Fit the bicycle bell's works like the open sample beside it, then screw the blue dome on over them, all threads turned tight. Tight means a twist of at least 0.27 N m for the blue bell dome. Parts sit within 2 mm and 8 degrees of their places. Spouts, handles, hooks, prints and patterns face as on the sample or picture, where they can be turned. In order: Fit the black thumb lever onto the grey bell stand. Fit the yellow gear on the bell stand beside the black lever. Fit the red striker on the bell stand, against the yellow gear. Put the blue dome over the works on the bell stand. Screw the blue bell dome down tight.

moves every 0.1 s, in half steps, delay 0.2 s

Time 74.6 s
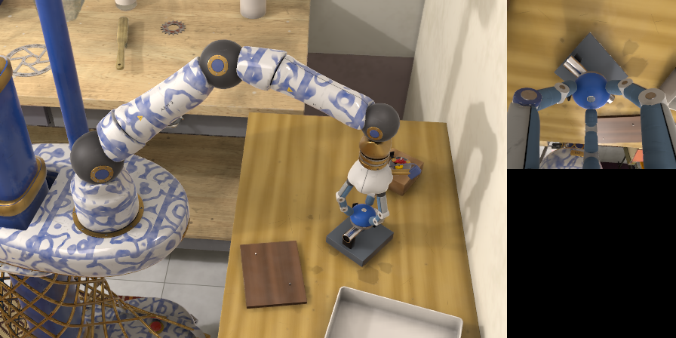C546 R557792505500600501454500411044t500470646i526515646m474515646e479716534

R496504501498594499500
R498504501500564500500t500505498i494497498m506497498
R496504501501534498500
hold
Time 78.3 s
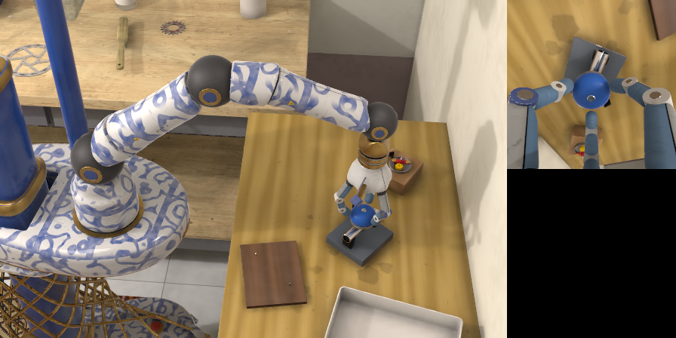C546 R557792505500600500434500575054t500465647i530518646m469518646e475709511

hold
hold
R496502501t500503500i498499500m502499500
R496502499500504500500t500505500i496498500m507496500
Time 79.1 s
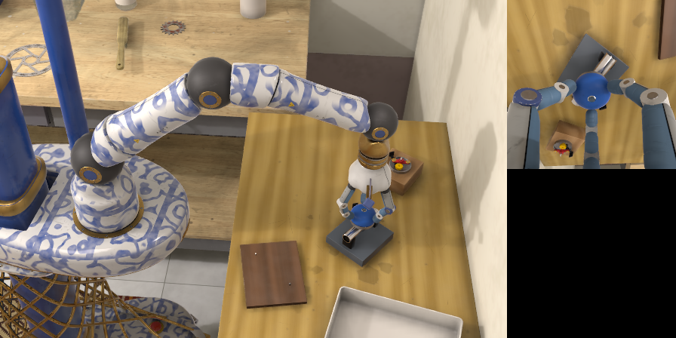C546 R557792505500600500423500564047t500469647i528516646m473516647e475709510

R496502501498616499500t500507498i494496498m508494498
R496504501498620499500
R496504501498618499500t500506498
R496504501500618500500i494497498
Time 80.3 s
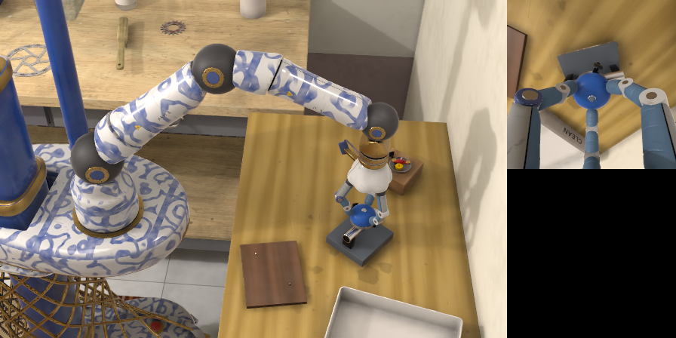C546 R557792505500600500600500494044t500470647i527515646m474516647e477711523

R496504501500618500500
R496504501498616499500
R496504499498618501500e525536520
R498504499500618500500
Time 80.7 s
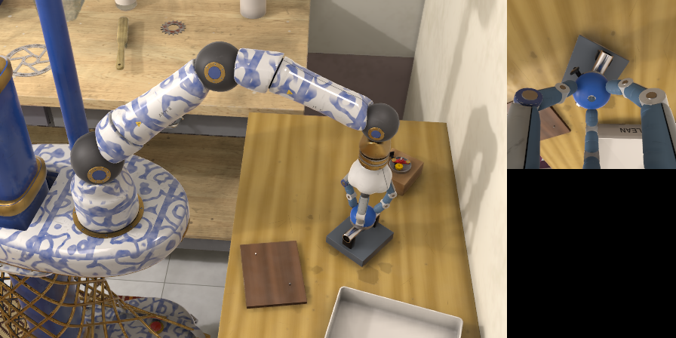C546 R557792505500600501559501419044t500470647i527515646m475515647e477713527

R498504501498618499500
R496504499498618499500
R496504499498620499500
R496504499498618499500
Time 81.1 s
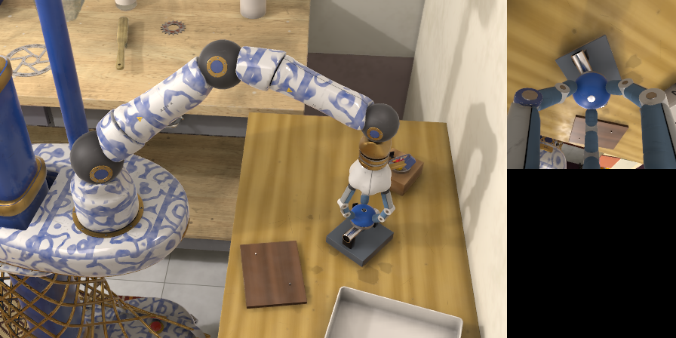C546 R557792505500600501486501401044t500470647i526515646m474515647e479715532

R496504501498616499500
R496504501498614499500
R496504499500594500500e522538509
R496504499500566500500
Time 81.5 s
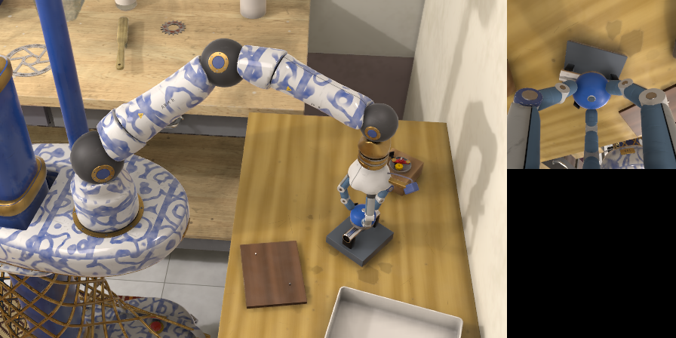C546 R557792505501600501409501458044t500470647i526515646m474515647e479717537

R496504499498534499500
hold
hold
Rt500504499i496499499m505496498
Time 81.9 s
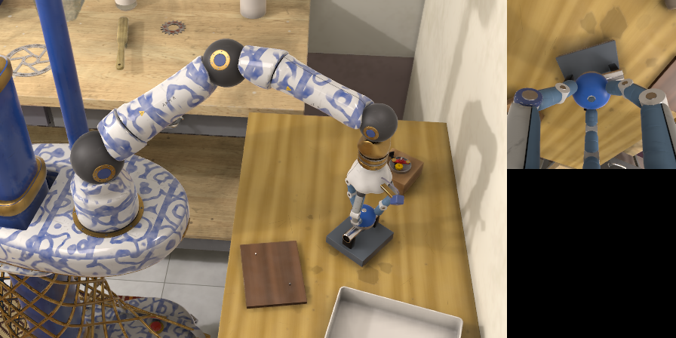C546 R557792506501600501400501498044t500470647i526515646m474515647e480720540

R496502501500496500500t500501500i499500500m502499500
R496502501500488500500t500499500i501500500m499500500
R496500501500474500500t500499500i501501500m499501500
R496502501500436500500t500498500i502501500m499501500
R496502499500400500500t500498500i502501500m498502500
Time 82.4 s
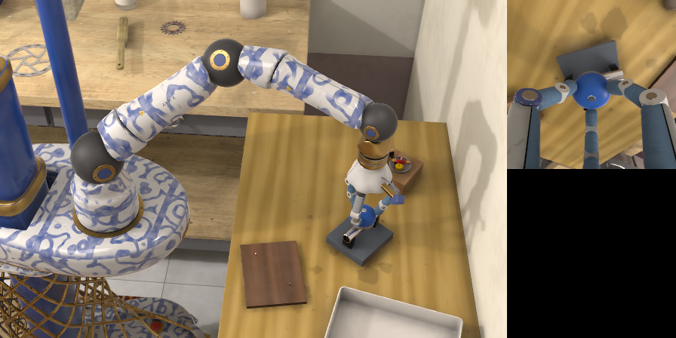C546 R557792506501600501400501496045t500470647i526516646m474515647e480719540

R496500499500386500500t500496500i504501500m497503500
R496500501500384500500i503501500m497503500
R496500501502382501500i501500500
R496500501502382501500i501500501e516514473
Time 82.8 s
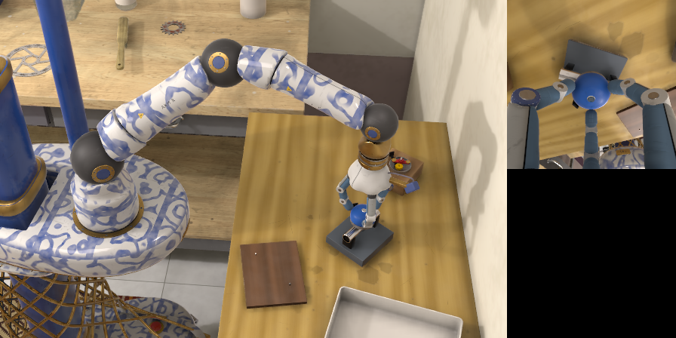C546 R557792505500600501423500436051t500466647i528517646m471517647e479717536

R496500499502382499500
R496500501502384499500m500499500
R496500501500384500500
R498500501500382500500
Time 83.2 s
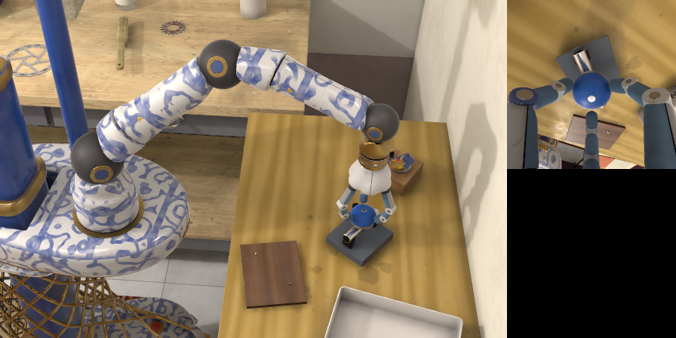C546 R557792505499600501502501400055t500464647i530517647m469518647e478715532

R498500501502382501500
R496500499502382501500
R496500499502382501500e514518479
R496500501501384498500
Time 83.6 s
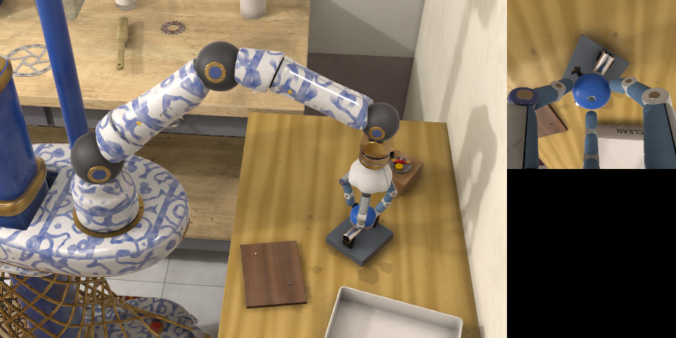C546 R557792505499600500578501438055t500464647i531517647m469518647e477712527

R495502503501382498500
R496500501502382501500
R496500499502382501500
R496500499500384500500
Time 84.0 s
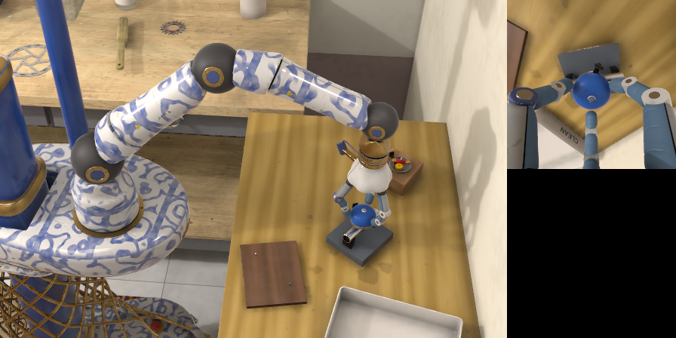C546 R557792505500600499598500521055t500464647i531517647m469518647e476711523

R496500501500382500500
R496502501500382500500
R496502501502384501500
R496500501502382501500e516520480
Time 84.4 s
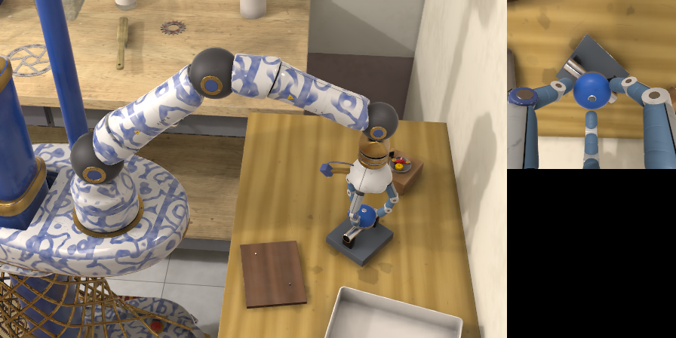C546 R557792505500600499554501584055t500464647i531517647m469518647e476710517

R496500501500384500500
R496500501501388498500
R496500499502408499500
R496500499500436500500
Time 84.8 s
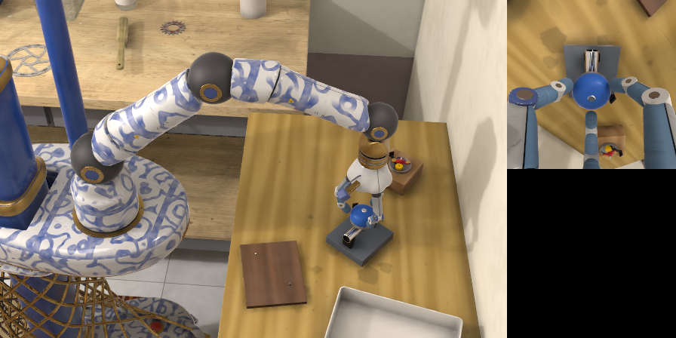C546 R557792505500600500470501595055t500464647i531517647m469518647e475709513

R498502501500464500500
hold
R496500501
hold
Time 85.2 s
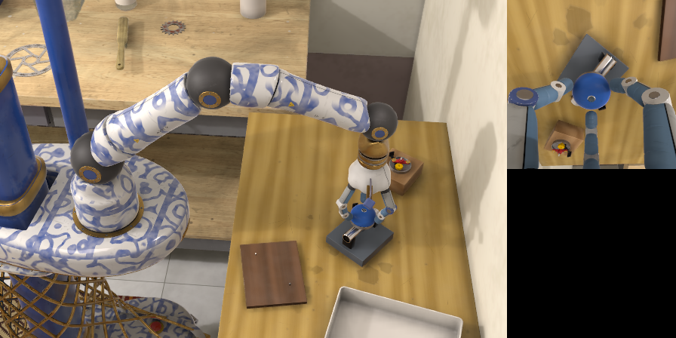C546 R557792505501600500420501559055t500464647i531517647m469518647e475709510

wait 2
R496502501t500506500i495497500m505497500
R496502501500504500500
R496502501500512500500i495497500m505497500
R496502501500526500500t500501500i495497500m506497500
